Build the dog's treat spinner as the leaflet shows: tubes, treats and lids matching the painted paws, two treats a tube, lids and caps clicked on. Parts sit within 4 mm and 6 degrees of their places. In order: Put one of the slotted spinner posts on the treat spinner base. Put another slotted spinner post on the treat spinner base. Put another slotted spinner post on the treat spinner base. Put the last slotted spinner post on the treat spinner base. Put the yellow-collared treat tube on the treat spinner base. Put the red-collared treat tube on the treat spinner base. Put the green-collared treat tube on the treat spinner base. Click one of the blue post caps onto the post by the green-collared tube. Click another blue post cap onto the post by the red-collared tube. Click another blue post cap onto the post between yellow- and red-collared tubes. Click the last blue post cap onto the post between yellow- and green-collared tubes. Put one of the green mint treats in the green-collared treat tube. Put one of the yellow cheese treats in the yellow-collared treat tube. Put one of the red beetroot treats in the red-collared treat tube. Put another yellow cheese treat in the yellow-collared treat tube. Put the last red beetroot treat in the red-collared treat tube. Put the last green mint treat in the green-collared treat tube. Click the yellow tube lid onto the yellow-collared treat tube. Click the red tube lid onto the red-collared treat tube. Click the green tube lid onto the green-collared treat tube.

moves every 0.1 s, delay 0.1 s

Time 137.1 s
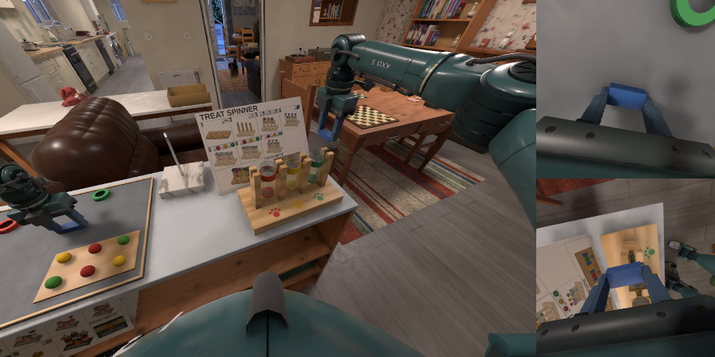C542 R543567375500600500543500410050e575518307 L343622324500600501592500540050e368543257

R502505498500500505500
R504510497500501510500
R506513495500501515500
R508514494500501517500
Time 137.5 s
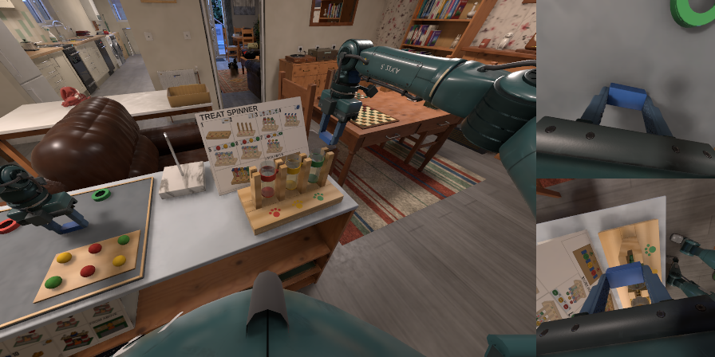C542 R545570374487599500542506409050e583521305 L343622324500600501592500540050e369543257

R507514494500501516500
R505513496500501511500
R502511498500500506500
R500507500
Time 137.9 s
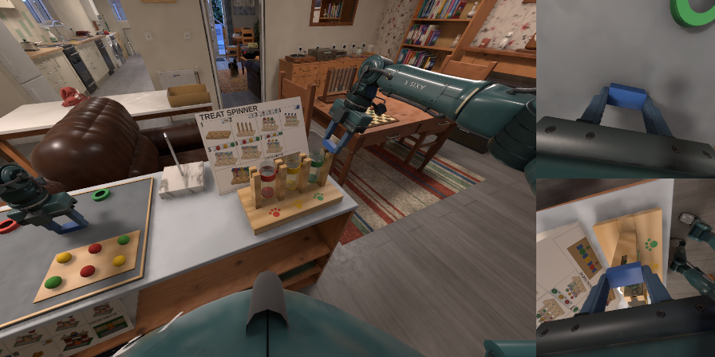C542 R547575372471596501539513409050e592526302 L343622324500600501592500540050e368543257

R500504500
R498501501
R496501501
R495500501
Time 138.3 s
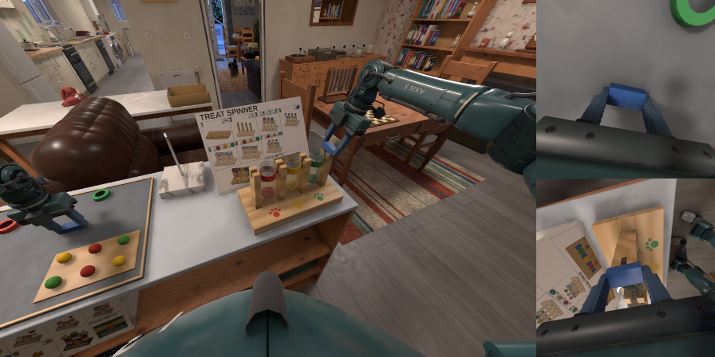C542 R546576372470595501539513409050e592527302 L343622324500600501592500540050e368543257

R495500501500500499500
R495501501500500496500
R496502501500500493500
R498502501499500489500
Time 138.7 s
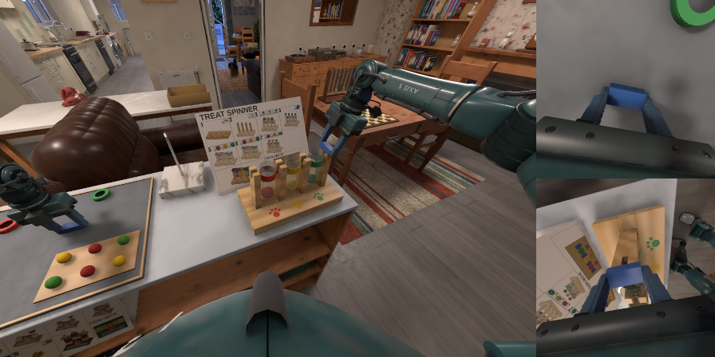C542 R544577372474597500540511409050e590526303 L343622324500600501592500540050e368543257

R499503501499500486500e482489506
R498502501499500485500
R500502500500500486500
R502503499500500491500
